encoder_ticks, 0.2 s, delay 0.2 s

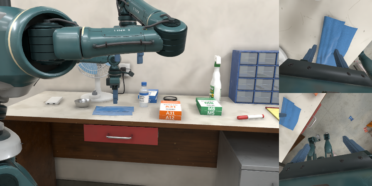R joints 92 43 -63 114 -76 115 -105, 380 -172 395, 0 0 -100, 0 -100 0, 110. L joints 78 20 -86 69 79 -86 5, 553 104 160, 0 -1 -100, -69 -72 0, 58. Torso joints 374. Base. Camera -247 -827 469, 71 67 -22, 69 -72 1
3095,2537,1327,3346,1180,3354,848,110,2932,2278,1074,2836,2950,1074,2106,58,374,0,0,2048

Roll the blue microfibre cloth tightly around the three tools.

3095,2537,1327,3346,1180,3353,848,110,2900,2266,1051,2829,2902,1110,2121,58,374,0,0,2048
